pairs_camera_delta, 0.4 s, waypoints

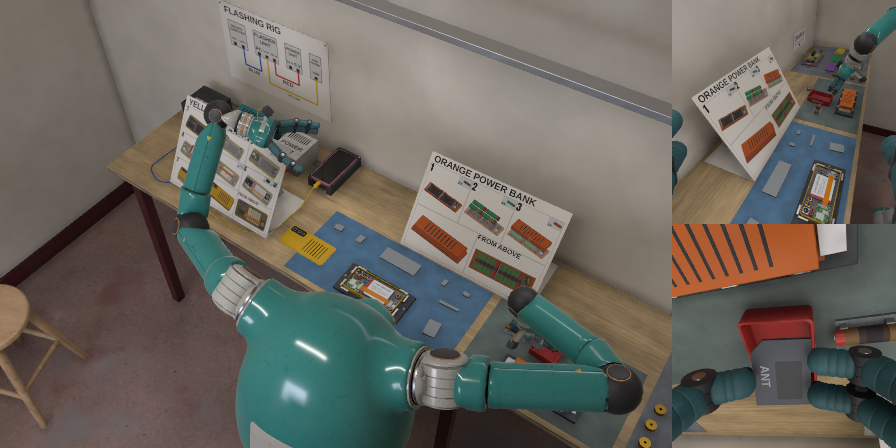R 509 291 1737, 37 49 79, -66 -45 59, 29, tips 0 -25 129, 12 21 130, -12 21 130. L -77 -193 1748, 94 35 5, -25 76 -60, 126, tips 0 75 145, 12 -74 147, -12 -74 147. Base. Camera 1609, -3 -66 -75

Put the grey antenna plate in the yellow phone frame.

R: position x=-130 y=-49 z=+45 rotation rx=+12.5 ry=-0.7 rz=+25.0 grip=-15 thumb thumb_x=+0 thumb_y=+6 thumb_z=-2 index index_x=+0 index_y=-5 index_z=-1 middle middle_x=+0 middle_y=-5 middle_z=-1 | L: position x=+0 y=+0 z=+1 rotation rx=-0.1 ry=+0.0 rz=+0.0 | base forward=+0 left=+0 turn_left=+0.0
